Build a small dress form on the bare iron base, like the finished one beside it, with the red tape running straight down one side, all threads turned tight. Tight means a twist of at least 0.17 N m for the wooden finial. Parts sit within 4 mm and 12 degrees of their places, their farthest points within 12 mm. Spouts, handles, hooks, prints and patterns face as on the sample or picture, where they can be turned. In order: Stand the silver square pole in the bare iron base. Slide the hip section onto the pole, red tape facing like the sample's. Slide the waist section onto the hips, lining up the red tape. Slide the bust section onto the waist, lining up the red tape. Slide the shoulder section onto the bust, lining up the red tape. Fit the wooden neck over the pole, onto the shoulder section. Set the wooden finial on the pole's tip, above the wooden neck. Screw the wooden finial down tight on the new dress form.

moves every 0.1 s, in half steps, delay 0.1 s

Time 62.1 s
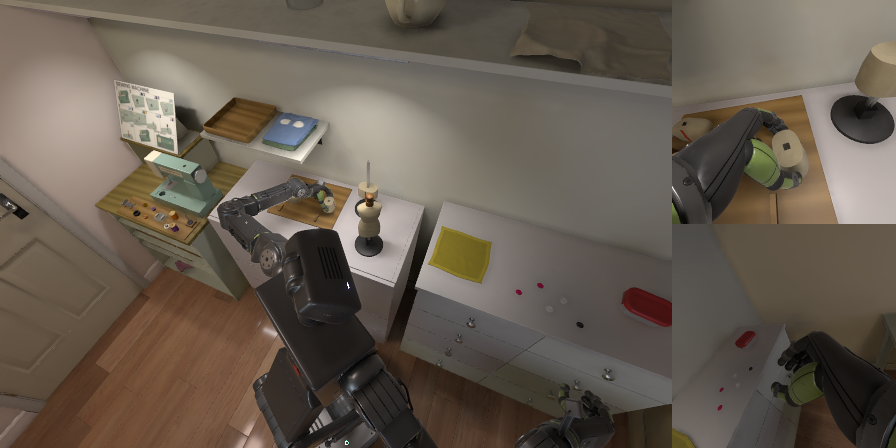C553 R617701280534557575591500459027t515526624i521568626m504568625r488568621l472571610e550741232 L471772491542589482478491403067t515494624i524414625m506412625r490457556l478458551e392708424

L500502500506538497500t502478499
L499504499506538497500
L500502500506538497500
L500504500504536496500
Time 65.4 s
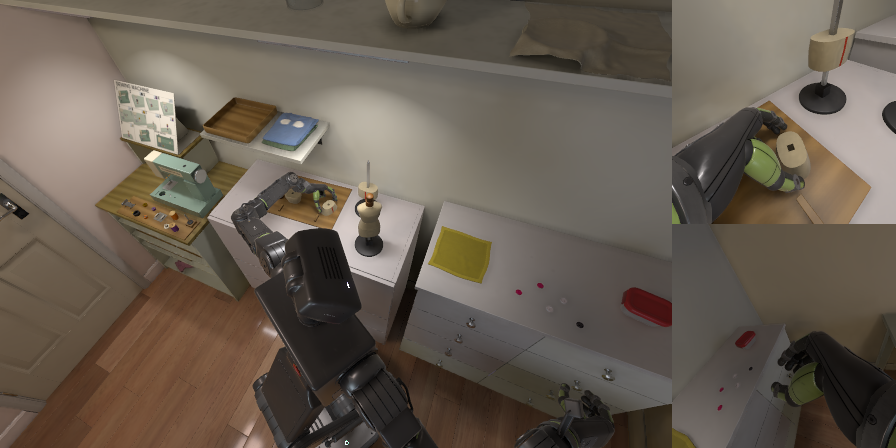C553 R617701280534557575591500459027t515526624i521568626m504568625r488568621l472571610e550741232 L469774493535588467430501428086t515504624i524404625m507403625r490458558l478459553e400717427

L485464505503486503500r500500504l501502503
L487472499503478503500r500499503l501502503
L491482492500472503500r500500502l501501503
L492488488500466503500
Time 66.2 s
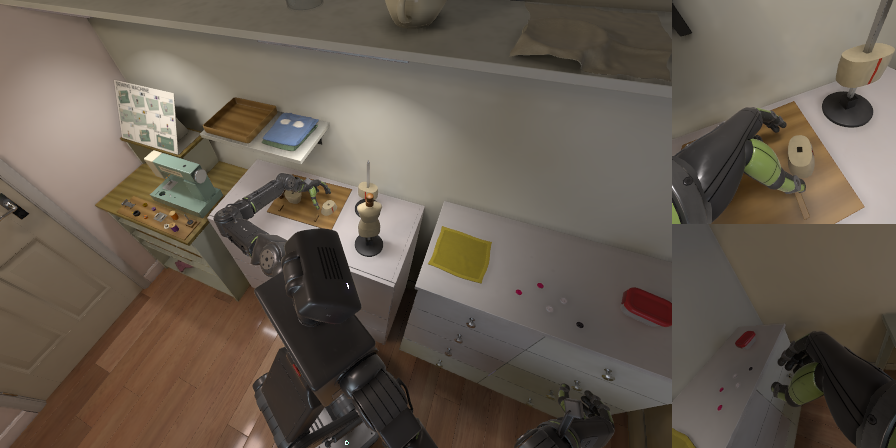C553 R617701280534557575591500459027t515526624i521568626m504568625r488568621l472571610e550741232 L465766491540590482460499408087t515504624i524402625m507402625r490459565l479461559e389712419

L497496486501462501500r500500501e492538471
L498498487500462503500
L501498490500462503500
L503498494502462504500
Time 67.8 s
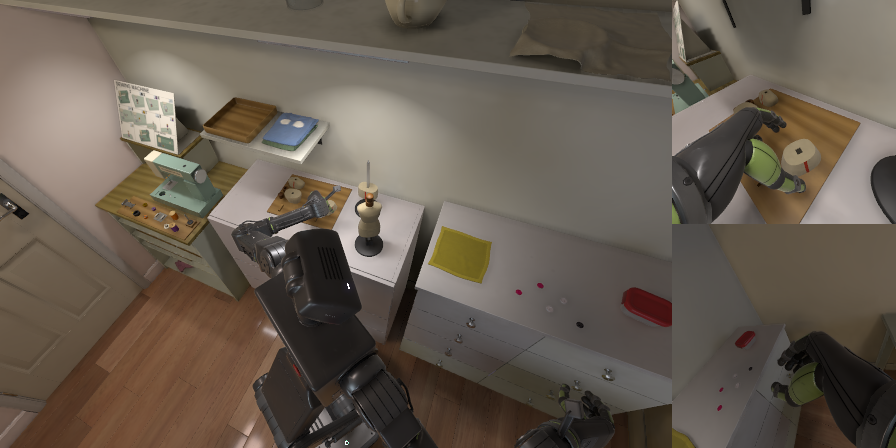C553 R617701280534557575591500459027t515526624i521568626m504568625r488568621l472571610e550741232 L467767486528589537563512423087t515504624i524402625m507402625r490460566l478461560e400733417

L503500497503488503500
L501500499500496500500
L499500499
hold
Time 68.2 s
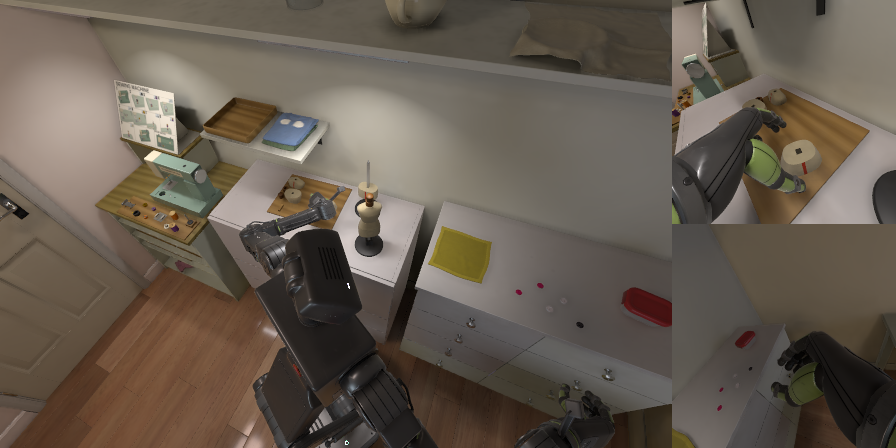C553 R617701280534557575591501459027t515526624i521568626m504568625r488568621l472571610e550741232 L468768485523588542571514431087t515504624i524402625m507402625r490460566l478461560e404736419

L500500500t500495500i500505500m500506500
L502508504
L505516507499502501500t500495500i500505500
L506522508m500502500
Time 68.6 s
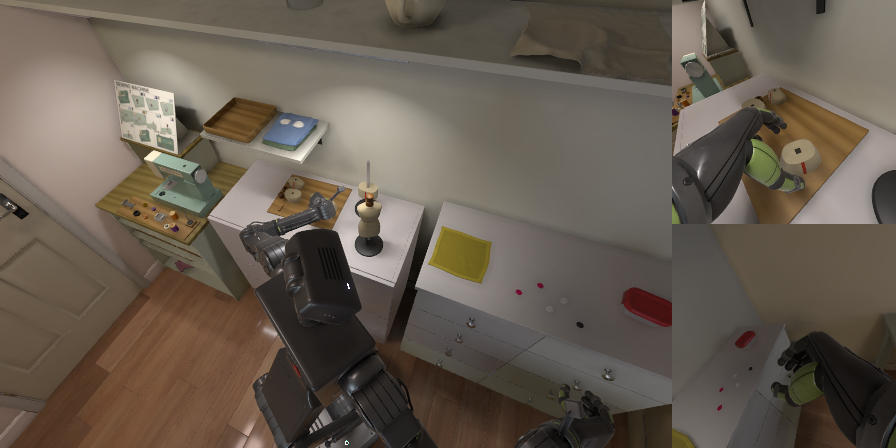C553 R617701280534557575591500459027t515526624i521568626m504568625r488568621l472571610e550741232 L468769486523588541571514431079t516500625i524406625m507407625r490460566l478461560e404736418

L507526510t500490500i500506500m500505500r500500498l501499498
L507526510t499499500i500501500m500501500r501500500l501500500
L507524510500502500500i500499500m500499500r500500501
L503520508r500500501l500500501e504502501
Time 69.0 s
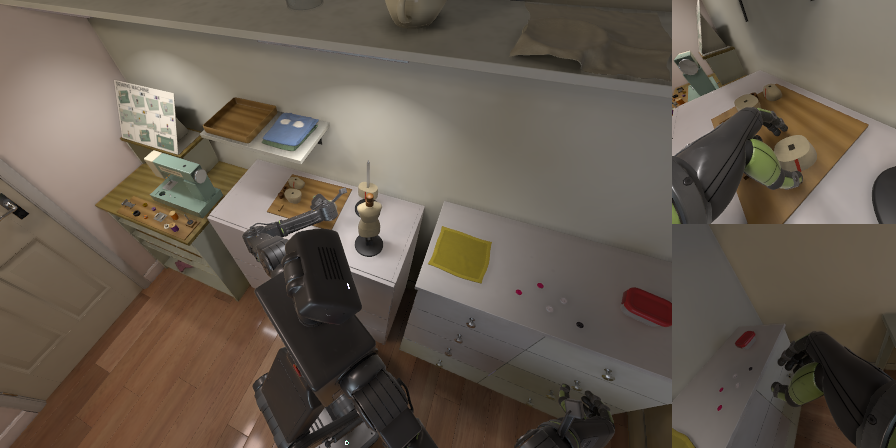C553 R617701280534557575591501459027t515526624i521568626m504568625r488568621l472571610e550741232 L470775488523588541570514430070t515495625i524411625m507410625r490460565l479461559e407739418

L502514507t500502500e503500503
L502506504
hold
hold
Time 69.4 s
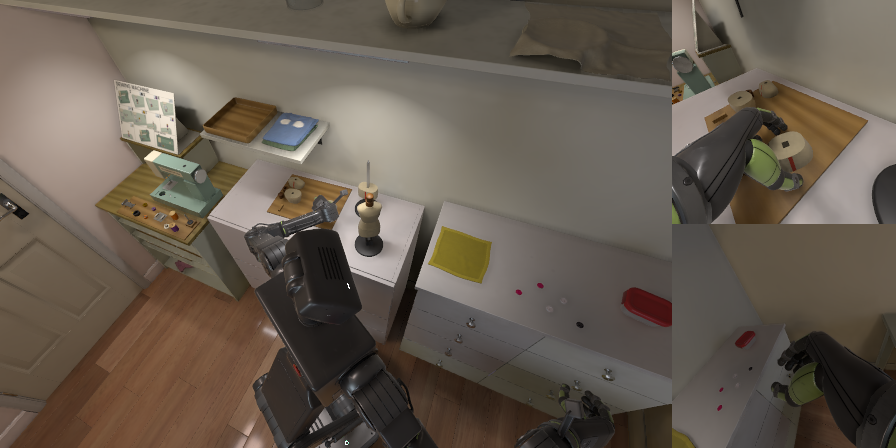C553 R617701280534557575591501459027t515526624i521568626m504568625r488568621l472571610e550741232 L471778489523588540570514430074t515498625i524409625m507409625r490460566l479461560e408739419

hold
Lt500496500i500505500m500505500
hold
Lt500496500i500505500m500505500
Lt500496500i500505500m500505500
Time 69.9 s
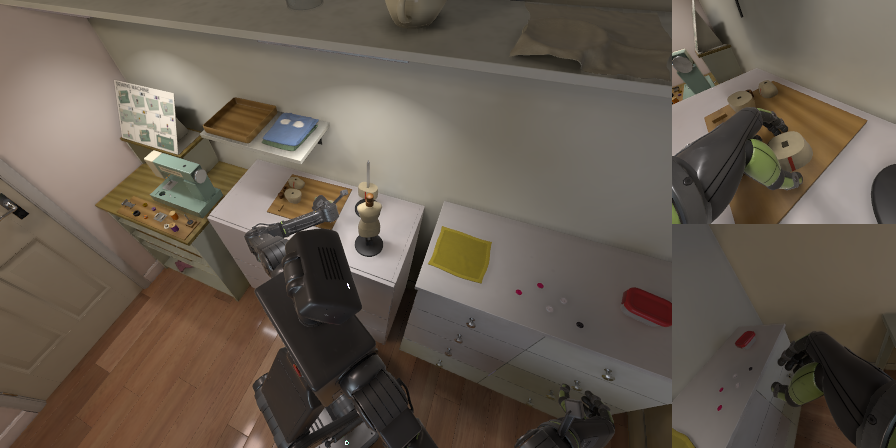C553 R617701280534557575591500459027t515526624i521568626m504568625r488568621l472571610e550741232 L471778489523588540570514430067t515495625i524413625m507413625r490460566l479461560e408739419

Lt500496500i500505500m500505500
Lt500496500i500505500m500505500
Lt500496500i500505500m500505500
Lt500496500i500505500m500505500
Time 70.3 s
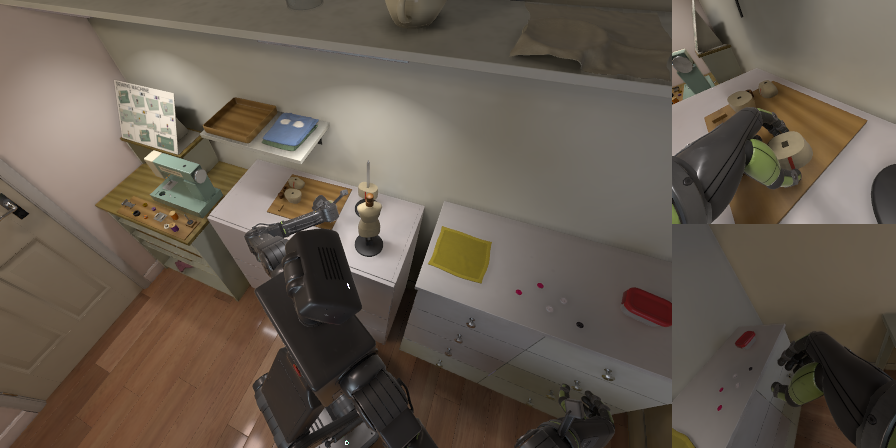C553 R617701280534557575591500459027t515526624i521568626m504568625r488568621l472571610e550741232 L471778489523588540570514430056t515490625i524419625m506419625r490460566l479461560e408739418

Lt500496500i500505500m500505500
Lt500496500i500505500m500505500
Lt500501500i500505500m500505500
Lt500495500i500502500m500501500
Lt501485498i499504499m500504499r500500497l500500498
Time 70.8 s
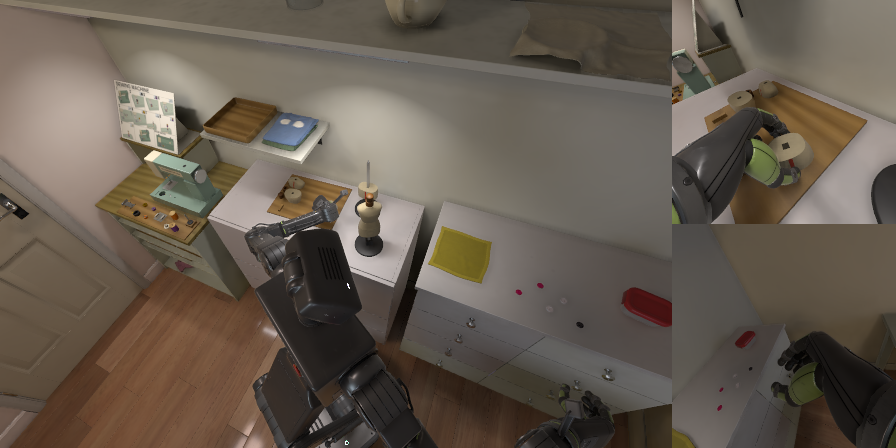C553 R617701280534557575591500459027t515526624i521568626m504568625r488568621l472571610e550741232 L471778489523588541570514430049t515488625i524425626m506425625r490460566l479461560e408739419

Lt501476496i499507498m500507497l501500497
L499492499i499510498m499509497r500500497
L499480499t501477496i499513498m499512497r500500497l501499497
L501462501500504500500t502478496r500500497
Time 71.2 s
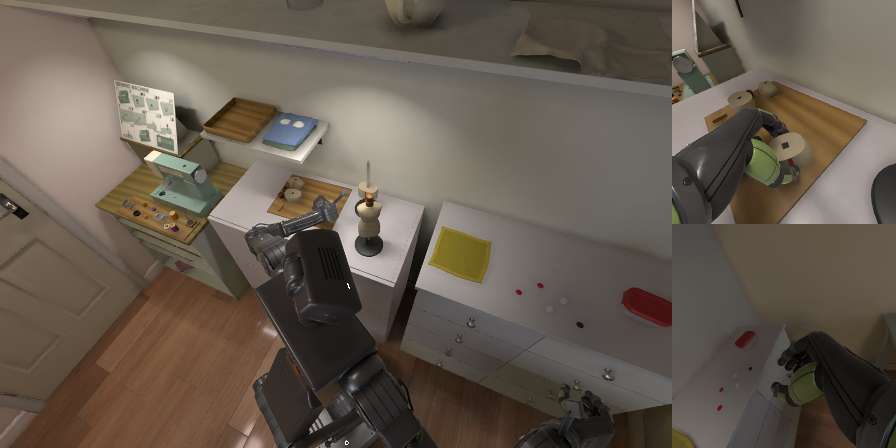C553 R617701280534557575591501459027t515526624i521568626m504568625r488568621l472571610e550741232 L471777489523589540570514430046t515485624i524425625m506424625r490460563l479461557e408739419

L506446503500510500500r500500497l500500498
L512432505500516500500t502477496r500500497l500500498e487462520
L519416509501522501500e486454525
L527406512501528501500r500499497l500499498e488448527
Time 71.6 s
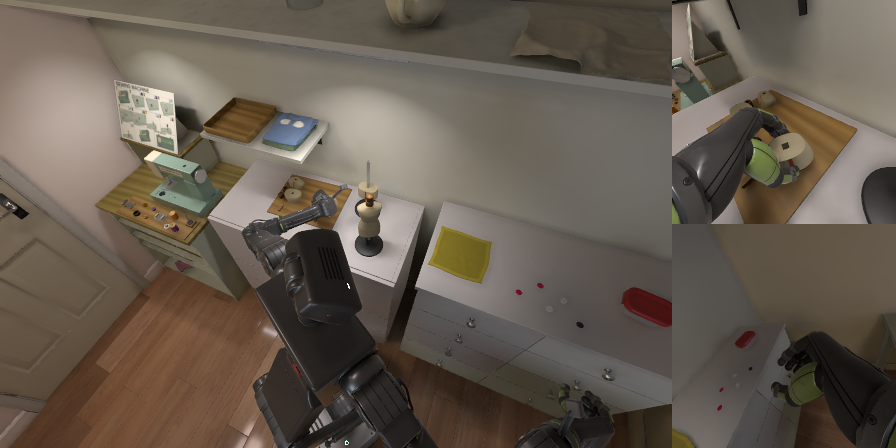C553 R617701280534557575591501459027t515526624i521568626m504568625r488568621l472571610e550741232 L473764490526588539563514424045t515485624i524426625m506425625r490460559l479460554e405732423

L532402513501530501500e493448529
L533398514501530501500e497448530
L537398515501532501500i499511498r499499499l500499499e503448530
L539400517501532501500e508446529
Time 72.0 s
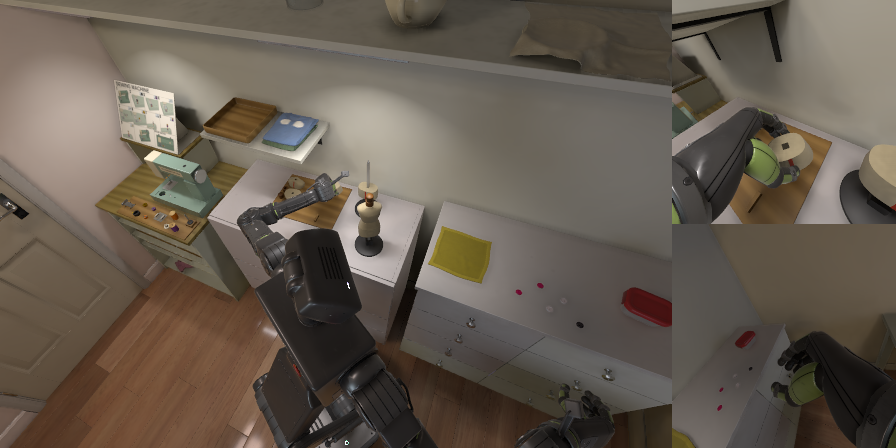C553 R617701280534557575591500459027t515526624i521568626m504568625r488568621l472571610e550741232 L479746492532588534547516413045t515485624i524426625m506425625r490459557l479459552e405723428

L542402517500532500500e511442529
L540406515500532500500r500498499e511442526
L540412515500534500500e509444522
L539420514501536499500e514456518
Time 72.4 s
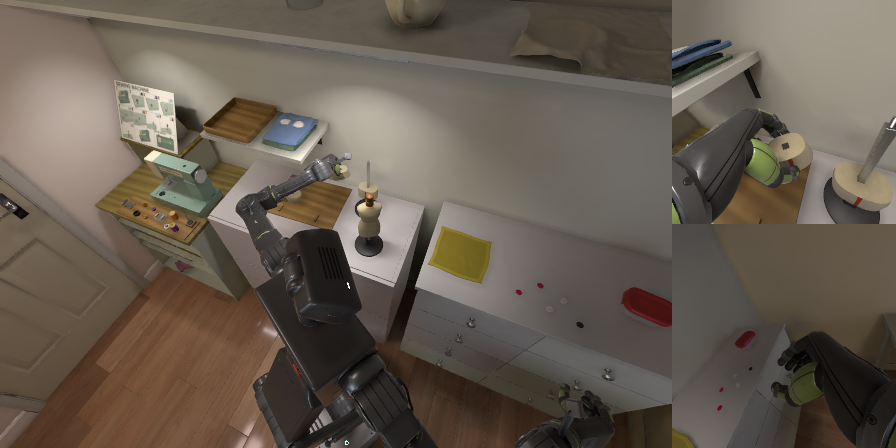C553 R617701280534557575591500459027t515526624i521568626m504568625r488568621l472571610e550741232 L488725496538589526525517405045t515485624i524426625m506425625r490458556l478458551e407711434

L536428514501536499500
L533438511500538500500
L532448510497538500500
L531456507499538499500
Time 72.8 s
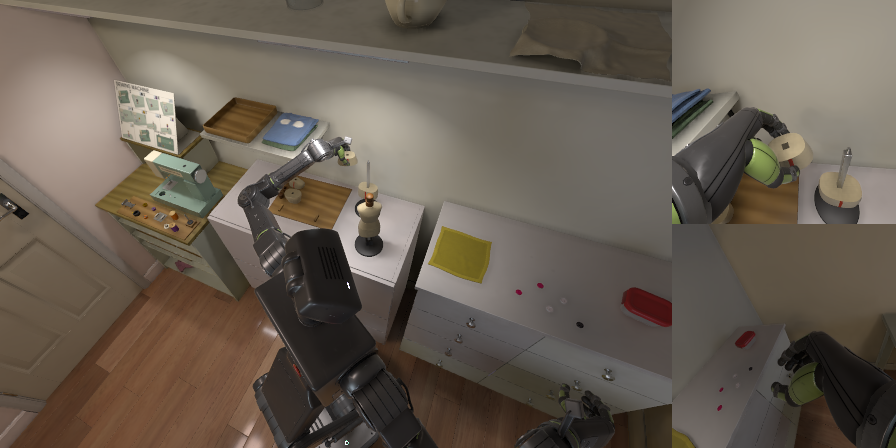C553 R617701280534557575591500459027t515526624i521568626m504568625r488568621l472571610e550741232 L496710498544589515498517401045t515485624i524426625m506425625r490457556l478458551e411705438

L530462503499536499500
L528470499499536499500
L527478495499536499500
L524486492499532499500
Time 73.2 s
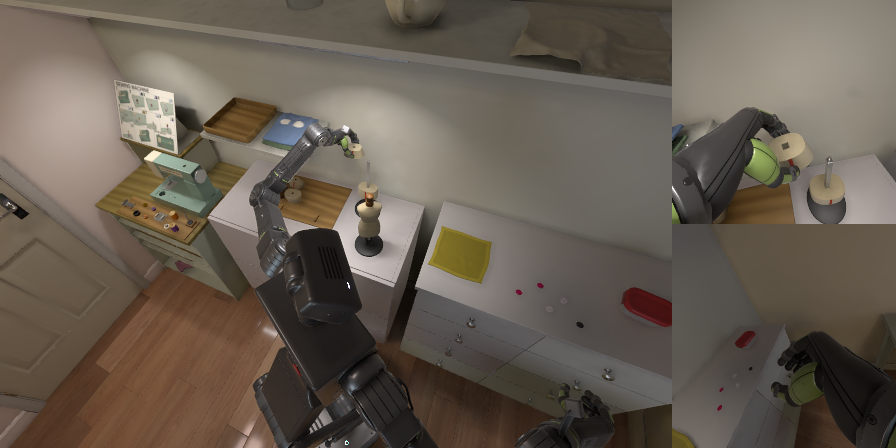C553 R617701280534557575591500459027t515526624i521568626m504568625r488568621l472571610e550741232 L503702499546589501472515405045t515485624i524426625m506425625r490457556l478458551e420707441

L519490491499526499500
L512494492499516499500
hold
hold
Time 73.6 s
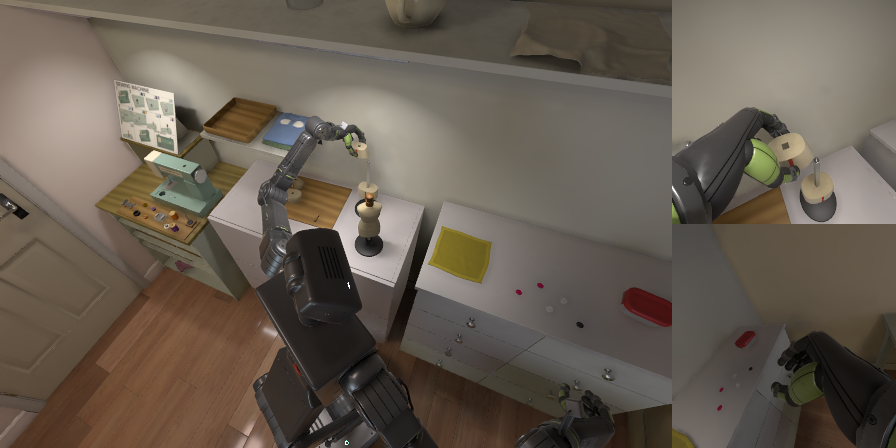C553 R617701280534557575591500459027t515526624i521568626m504568625r488568621l472571610e550741232 L507700498546588491454514412045t515485624i524426625m506425625r490457556l478458551e426707443

hold
hold
L509498487501500501500
L522500476500498503500
L528502469
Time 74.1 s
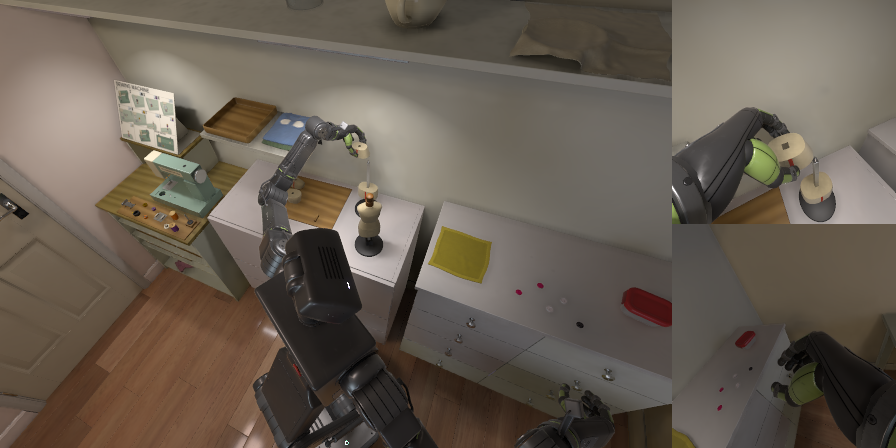C553 R617701280534557575591500459027t515526624i521568626m504568625r488568621l472571610e550741232 L508700497546589491454515413045t515485624i524426625m506425625r490457556l478458551e426708443

L530502468499498501500
L524504471
L517502478
L508502488501500501500
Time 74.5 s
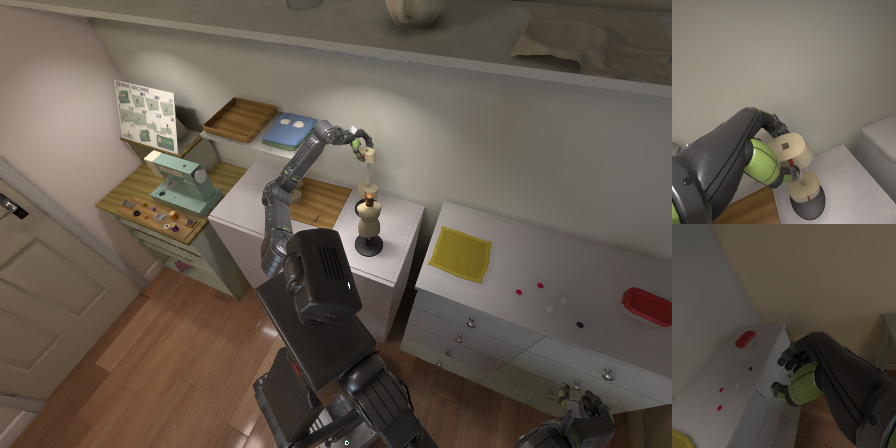C553 R617701280534557575591501459027t515526624i521568626m504568625r488568621l472571610e550741232 L515702490544589491455513412045t515485624i524426625m506425625r490457556l478458551e429709443

hold
L499498499500500500500
hold
hold
L499502499
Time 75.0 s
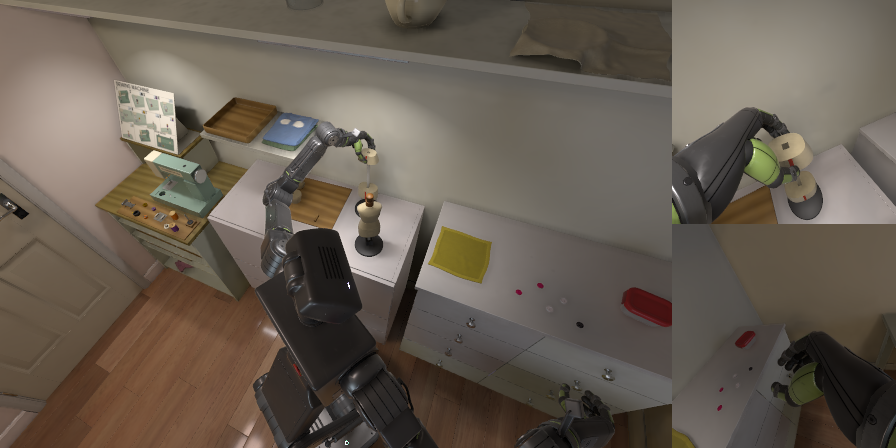C553 R617701280534557575591500459027t515526624i521568626m504568625r488568621l472571610e550741232 L516702489544589491455513412045t515485624i524426625m506425625r490457556l478458551e430709443

L499506499
L499508499
L497506497
L497508497
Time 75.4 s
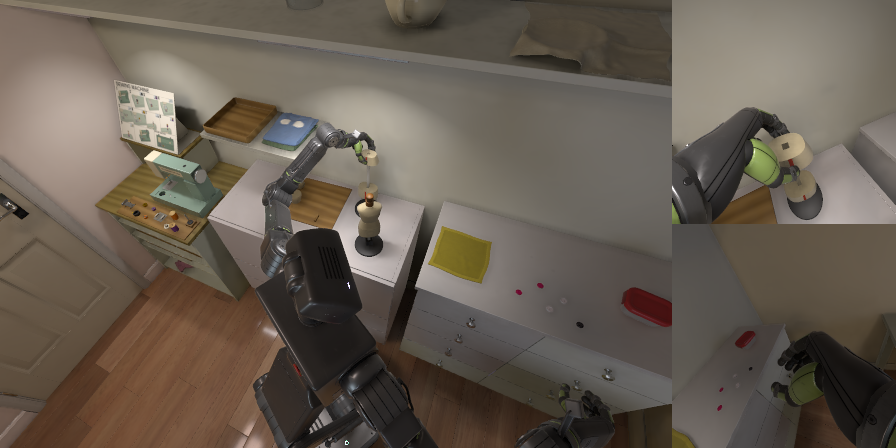C553 R617701280534557575591501459027t515526624i521568626m504568625r488568621l472571610e550741232 L516704489544589491455513412045t515485624i524426625m506425625r490457556l478458551e429710443

L499508499
L499508499
L499508499
L499508499
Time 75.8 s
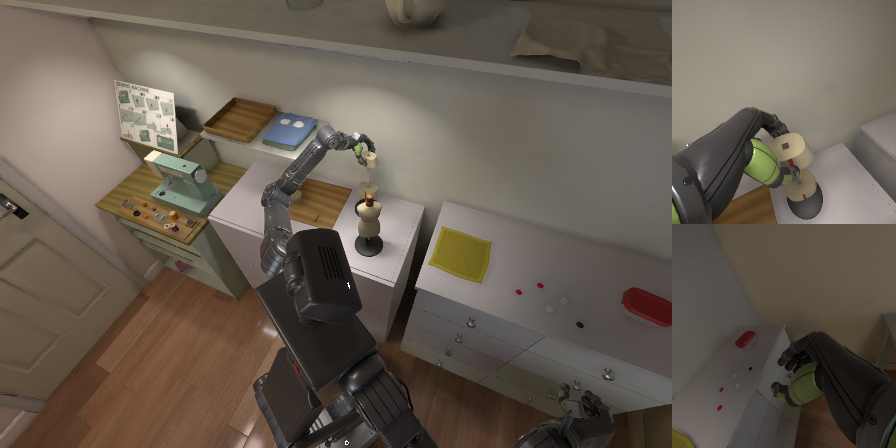C553 R617701280534557575591501459027t515526624i521568626m504568625r488568621l472571610e550741232 L516706489544589491455513412045t515485624i524426625m506425625r490457556l478458551e428711442

L499506499
L497506497
L497508497
hold
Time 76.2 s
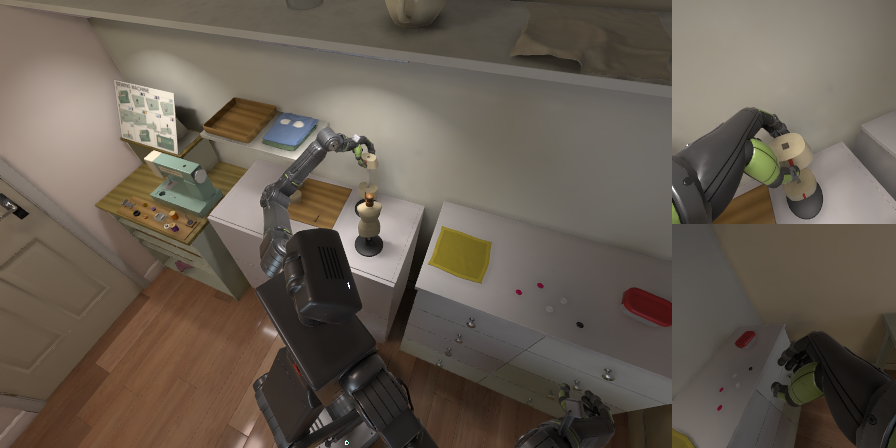C553 R617701280534557575591501459027t515526624i521568626m504568625r488568621l472571610e550741232 L516708489544589491455513412045t515485624i524426625m506425625r490457556l478458551e427711442

hold
hold
L499520499
L499546499
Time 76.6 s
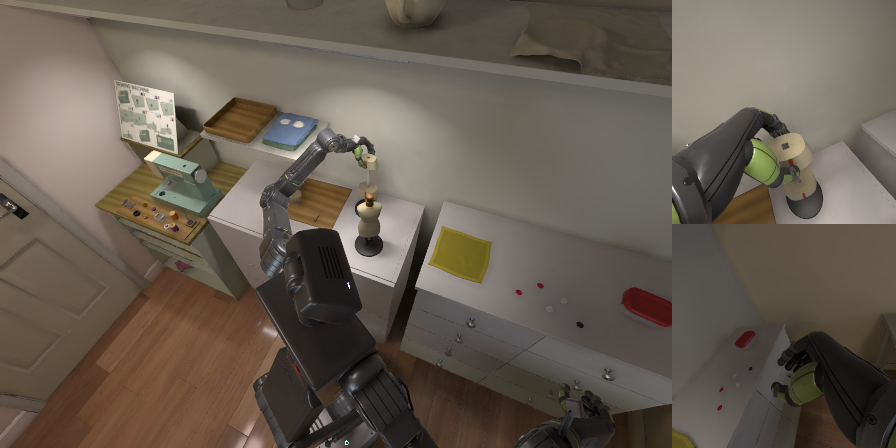C553 R617701280534557575591501459027t515526624i521568626m504568625r488568621l472571610e550741232 L516709489544589491455513412045t515485624i524426625m506425625r490457556l478458551e427711442

L497568497
L497578497
L497586497
L497584497e477516487
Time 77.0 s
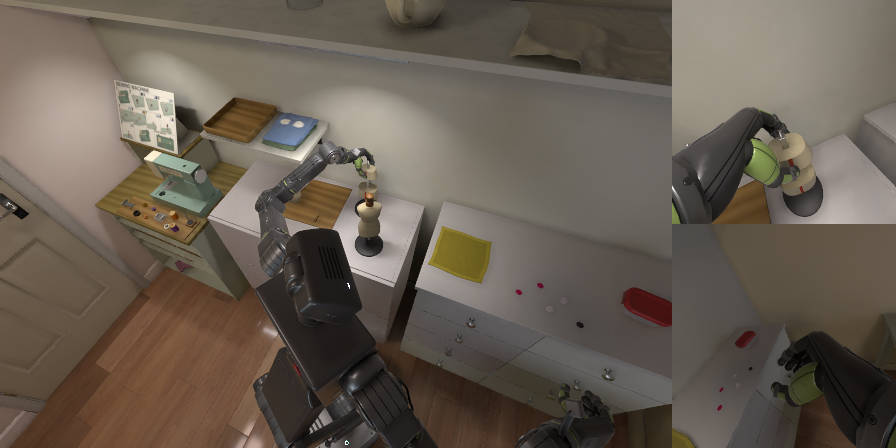C553 R617701280534557575591501459027t515526624i521568626m504568625r488568621l472571610e550741232 L516725489544589491455513412045t515485624i524426625m506425625r490457556l478458551e422715439

L499572499e484516488
L499558499
L497538497
L497522497
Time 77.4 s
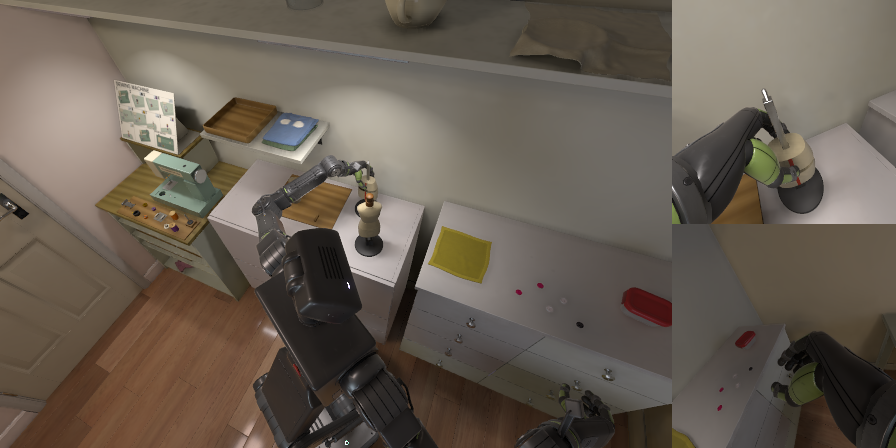C553 R617701280534557575591501459027t515526624i521568626m504568625r488568621l472571610e550741232 L516740489544589491455513412045t515485624i524426625m506425625r490457556l478458551e418720436

L499508499
hold
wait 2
L497502497
L497506497
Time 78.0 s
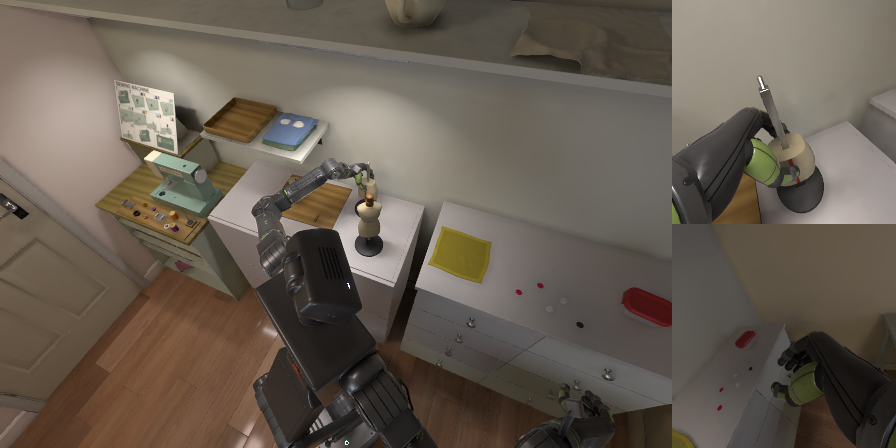C553 R617701280534557575591501459027t515526624i521568626m504568625r488568621l472571610e550741232 L516742489544589491455514412045t515485624i524426625m506425625r490457556l478458551e418721436

L499510499
L499498499
L499496499
hold
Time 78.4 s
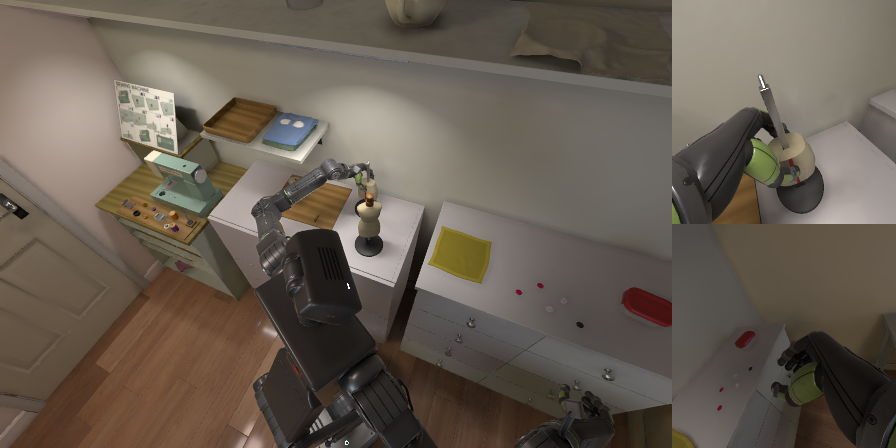C553 R617701280534557575591501459027t515526624i521568626m504568625r488568621l472571610e550741232 L516742489544589491455514412045t515485624i524426625m506425625r490457556l478458551e418721436

hold
hold
hold
L499498499499500499500t500488499i499506499m500505499
L499498499498500496500t500499500i500501500m500501500
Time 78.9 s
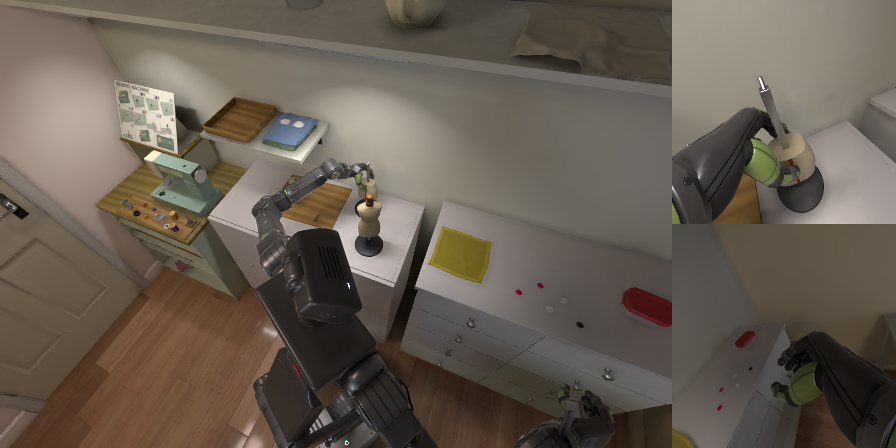C553 R617701280534557575591501459027t515526624i521568626m504568625r488568621l472571610e550741232 L516742489544589491455513412045t515485625i524426625m506425625r490457556l478458551e418721436

L497498500497500494500t500502500i500498500m500498500
L496496499497500494500t500503500i500495500m500496500
L489488500499500499500t500509500i500488500m500489500r500501502l500501501
L479478505501500501500t500520499i500477500m500478500r500504503l500501504
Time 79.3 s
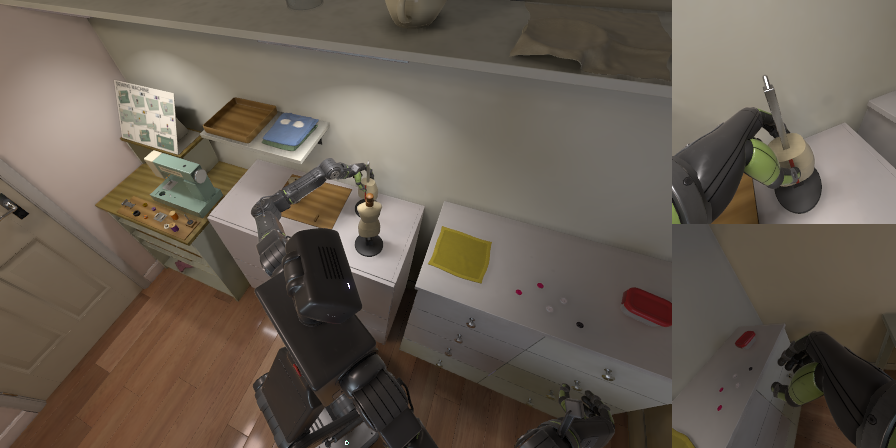C553 R617701280534557575591501459027t515526624i521568626m504568625r488568621l472571610e550741232 L516742489547588489455513412051t515488625i524423625m506423625r490457556l478458551e417721435

L466474507502496504500t500520499i500478500m500477500r500501505l500501503
L459476506502488504500t500513499r500501503l501501505
L449482502500480503500i500495499r500500502l501501504
L443492500499474501500i500499500r500499504l501501504
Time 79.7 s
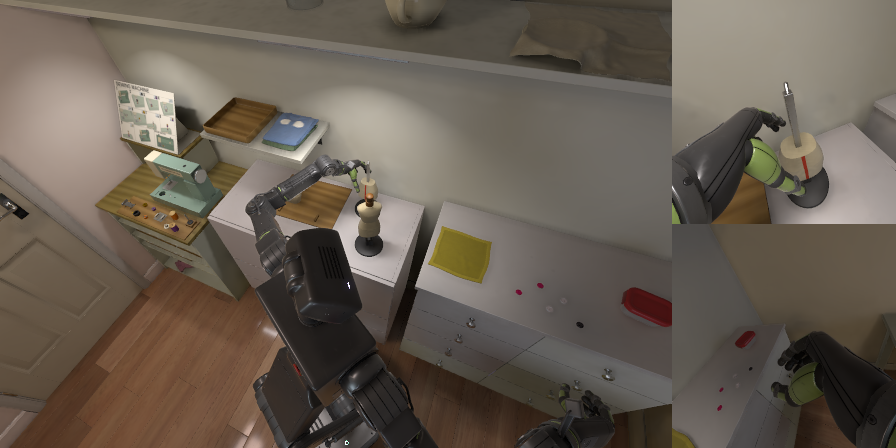C553 R617701280534557575591500459027t515526624i521568626m504568625r488568621l472571610e550741232 L509737491545589492459513410096t515510624i524398625m506398625r490459560l478460555e412716435

L440500494499470499500t500499500r500499504l500500502e461510475
L435508492497466497500r500500502e470552462
L427518490497464497500r500501501l500500501
L425522491499464499500r500501501
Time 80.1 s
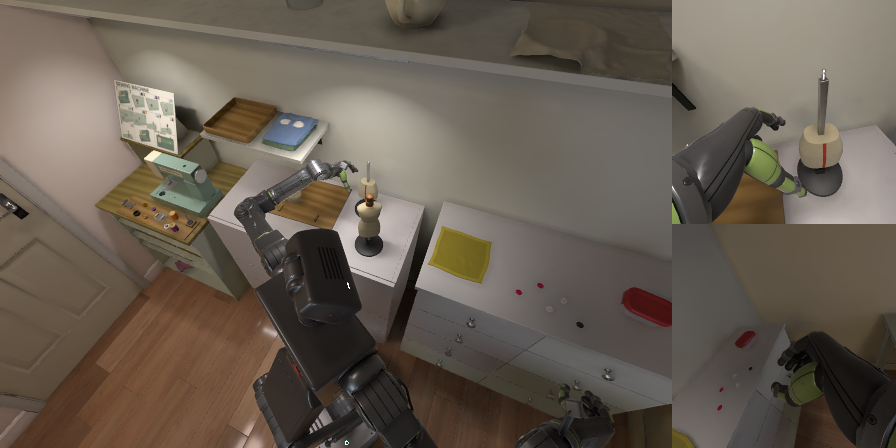C553 R617701280534557575591501459027t515526624i521568626m504568625r488568621l472571610e550741232 L497737490547588500479512403096t515509624i524397625m506397625r490459564l478461559e404717430

L424528488497462497500
L423528486497462497500r500500501
L421532485497462497500
L421534485499464499500
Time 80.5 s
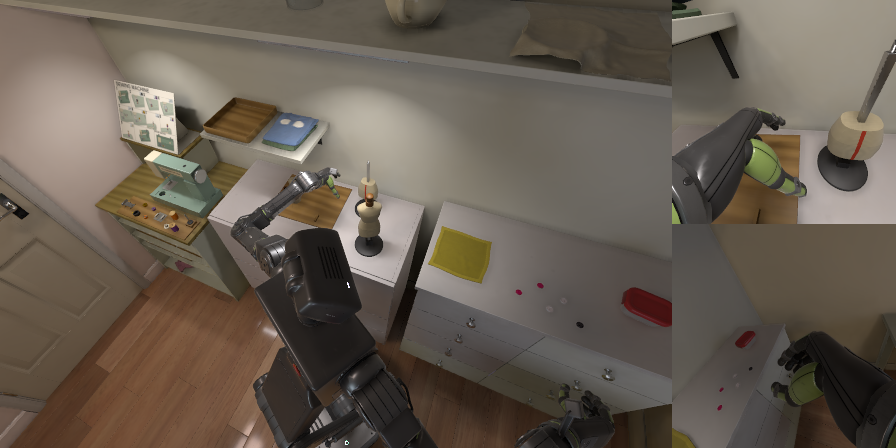C553 R617701280534557575591501459027t515526624i521568626m504568625r488568621l472571610e550741232 L481743489547587512507510401096t515509624i524397625m506397625r490460565l478461560e398730418

L423536486499464499500
L423538486497464497500e485538443
L424538488498462496500e488534443
L426538489498462496500e493532445
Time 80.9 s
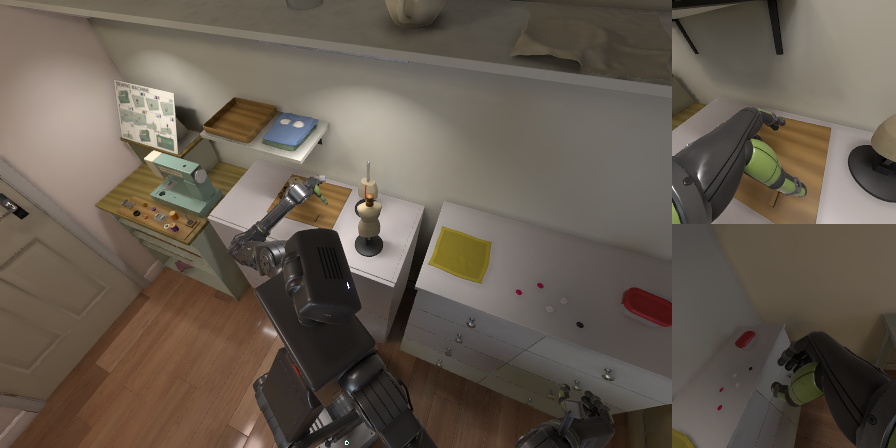C553 R617701280534557575591500459027t515526624i521568626m504568625r488568621l472571610e550741232 L464751486545586523533508406096t515509624i524397625m506397625r490460566l478461560e395739405

L432536492500464494500
L435536494500464494500
L441532500501464496500
L444526505501464496500
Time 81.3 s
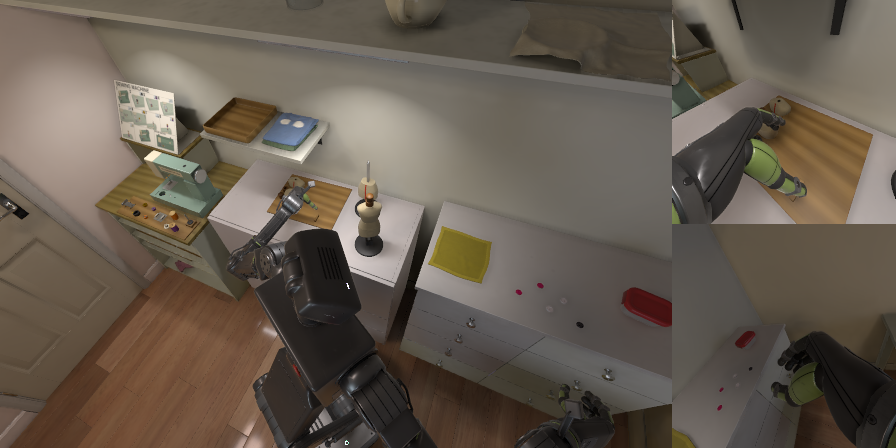C553 R617701280534557575591500459027t515526624i521568626m504568625r488568621l472571610e550741232 L448759485540585535558506419096t515509624i524397625m506397625r490460566l478461560e394746394

L448518512500464494500e514516491
L453510519500464494500e516512506
L456502527500464497500e522508520
L458496534499464499500e525504531
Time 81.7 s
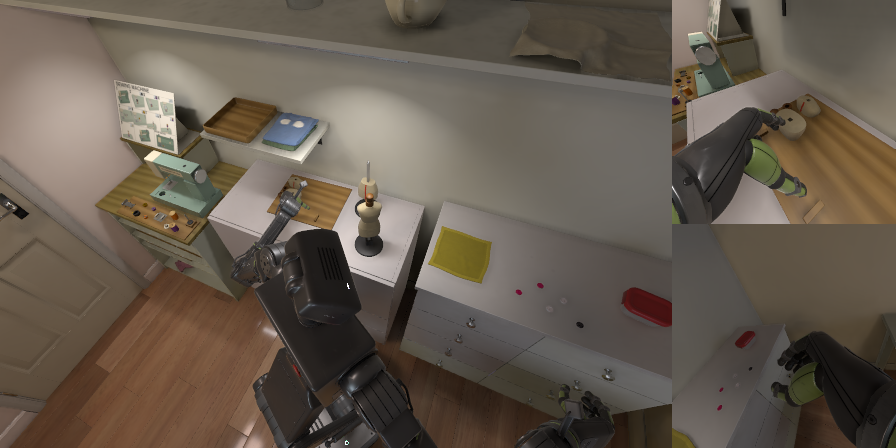C553 R617701280534557575591500459027t515526624i521568626m504568625r488568621l472571610e550741232 L436763487533583545578503437096t515509624i524397625m506397625r490460566l478461560e398750391

L464494540499464499500e527500541
L472496539499466499500e527500544
L479500535499472499500e526498540
L486504528499478499500
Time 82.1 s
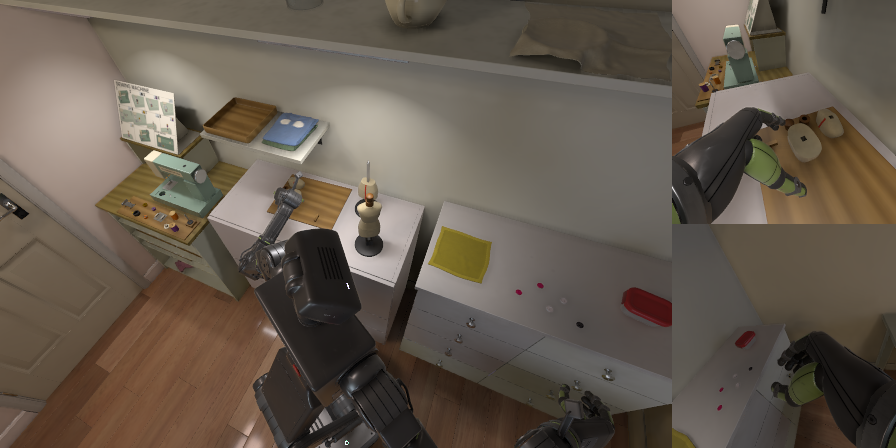C553 R617701280534557575591500459027t515526624i521568626m504568625r488568621l472571610e550741232 L428762495522583551591501460096t515509624i524397625m506397625r490459566l478461560e403751399

L494502516500488500500
hold
hold
hold
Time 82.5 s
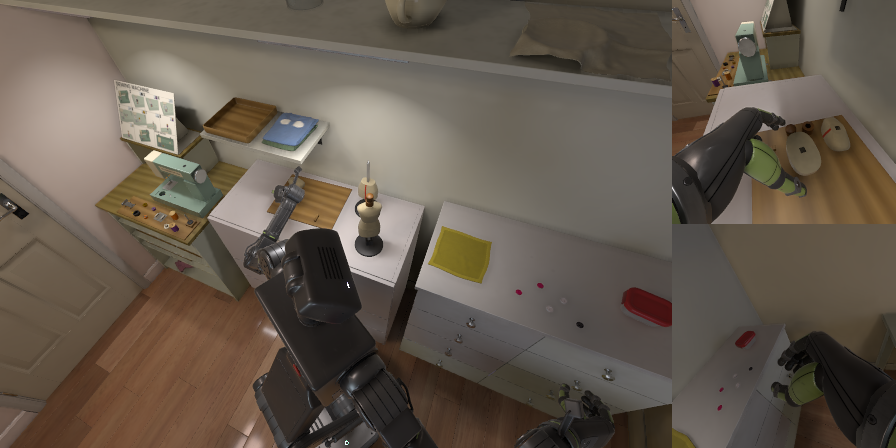C553 R617701280534557575591500459027t515526624i521568626m504568625r488568621l472571610e550741232 L426763499517583553595500469096t515509624i524397625m506397625r490460566l478461560e406751403

L500504508
L501510517501498499500
L502518524
L504522525
L504524522
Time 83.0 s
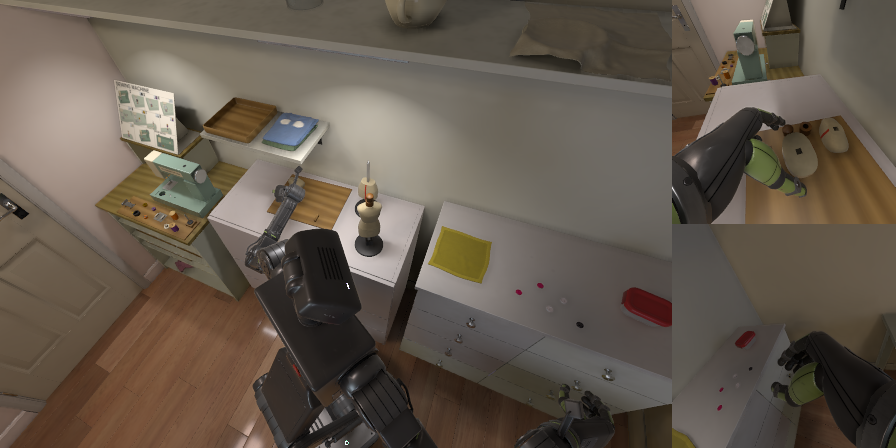C553 R617701280534557575591500459027t515526624i521568626m504568625r488568621l472571610e550741232 L426766503517583553595500470096t515509624i524397625m506397625r490459566l478461560e409751405

L504524520
L505520515
L503516511
L503508506
